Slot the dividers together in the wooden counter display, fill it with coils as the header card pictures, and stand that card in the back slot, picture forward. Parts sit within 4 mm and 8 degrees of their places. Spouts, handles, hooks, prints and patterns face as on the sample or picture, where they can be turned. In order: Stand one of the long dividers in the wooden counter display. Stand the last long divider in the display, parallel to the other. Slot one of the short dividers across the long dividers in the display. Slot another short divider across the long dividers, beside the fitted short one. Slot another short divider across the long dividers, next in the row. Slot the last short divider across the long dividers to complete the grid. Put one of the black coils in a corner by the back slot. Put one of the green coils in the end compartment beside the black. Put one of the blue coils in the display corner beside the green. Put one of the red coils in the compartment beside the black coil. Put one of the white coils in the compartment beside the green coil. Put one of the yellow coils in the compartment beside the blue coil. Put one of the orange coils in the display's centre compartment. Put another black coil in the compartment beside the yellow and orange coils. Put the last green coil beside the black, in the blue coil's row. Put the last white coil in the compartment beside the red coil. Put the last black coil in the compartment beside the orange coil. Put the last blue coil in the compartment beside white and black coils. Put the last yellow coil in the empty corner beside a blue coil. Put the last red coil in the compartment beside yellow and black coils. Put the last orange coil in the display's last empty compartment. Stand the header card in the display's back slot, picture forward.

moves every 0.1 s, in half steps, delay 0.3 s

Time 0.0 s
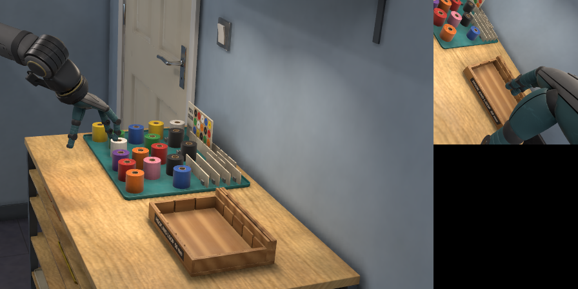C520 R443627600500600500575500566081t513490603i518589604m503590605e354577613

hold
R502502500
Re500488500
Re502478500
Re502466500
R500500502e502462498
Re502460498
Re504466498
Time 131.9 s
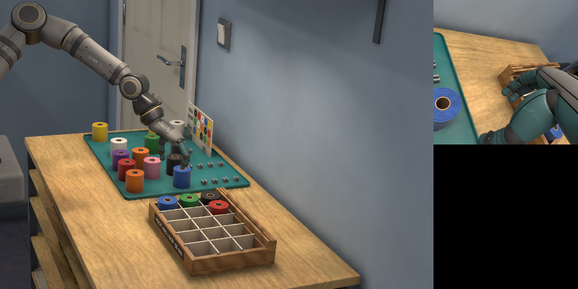C520 R477671694506599510584500445057t513504604i518574605m503575605e380594714

R418502619495498503500
R418502619495498505500
R418502619495498505500
R418502619493498506500
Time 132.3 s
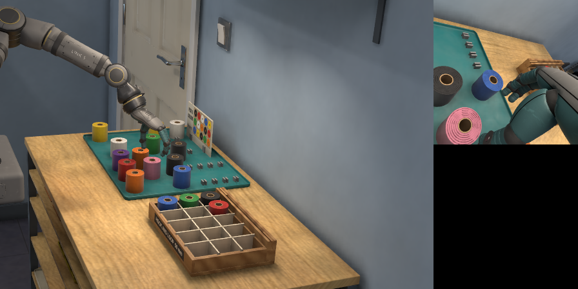C520 R465672712505600506584499446057t513504604i518574605m503575605e367598722

R417502617e433542514
R417502617495498505500
R426510602495498503500
R445524577
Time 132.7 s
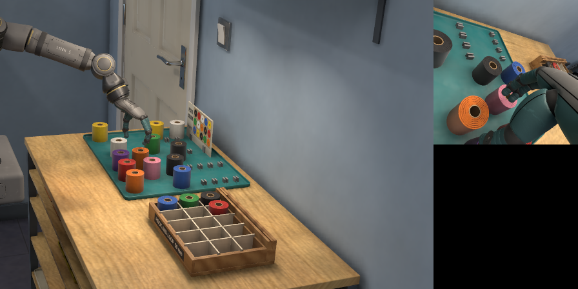C520 R449672734502600503585500447058t513504604i518574605m503575605e351606726

R466528547499500502500
R487520522
R496510507500500502500
hold
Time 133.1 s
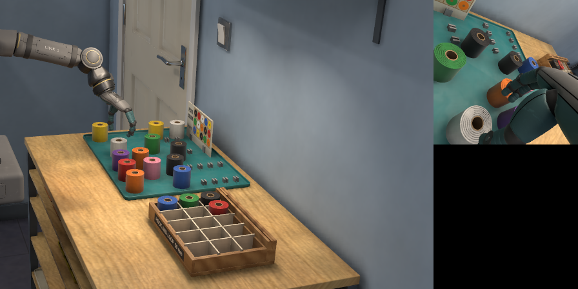C520 R438675749501600500585499448058t513504604i518574605m503575605e345612728

hold
hold
hold
hold
R503498497
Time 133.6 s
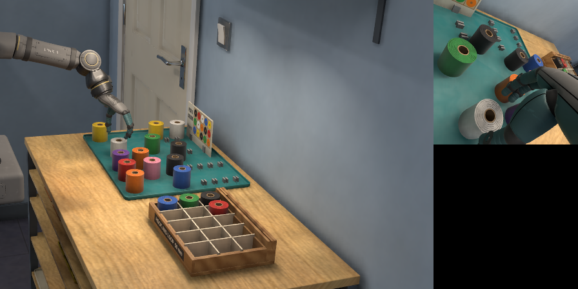C520 R437676750500600500585500448058t513504604i518574605m503575605e345613728

hold
R503498497
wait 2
R503514497
R503528497t500503500i500496500m500497500
R503538497t500505500i500494500m500495500
R502536500t500505500i500494500m500495500
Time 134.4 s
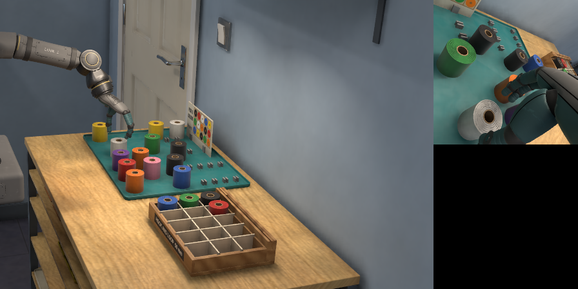C520 R438676750500600500585500448058t513504604i518574605m503575605e345612728

R501524498t500505500i500495500m500495500
Rt500504500i500495500m500495500
Rt500504500i500495500m500495500
Rt500499500i500501500m500495500
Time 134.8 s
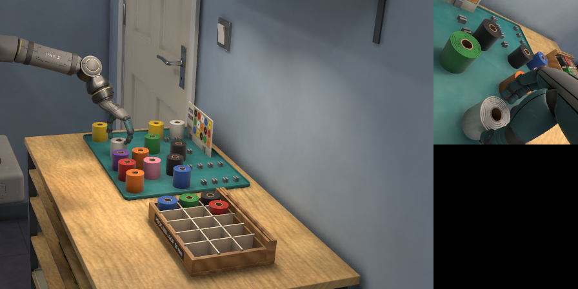C520 R438682750500600500585500448048t513509604i518568605m503570605e346615729

Rt500501500i500499500m501500500
Rt500508500i500496500m500499500
Rt501515498i500491499m500497499
Rt501518498i499489499m500495499
